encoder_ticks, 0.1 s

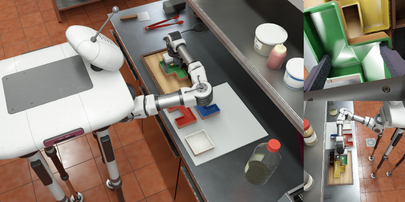R joints 24 101 -84 113 -78 92 0, 617 244 92, 1 -1 -100, 100 -1 1, 82. Torso joints 629. Base. Camera 41 -814 1352, 24 56 -79, 92 -40 -1
2324,3194,1092,3332,1158,3093,2043,82,629,0,0,2048

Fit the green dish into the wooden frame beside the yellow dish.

2273,3192,1077,3346,1152,3074,2108,89,629,0,0,2048
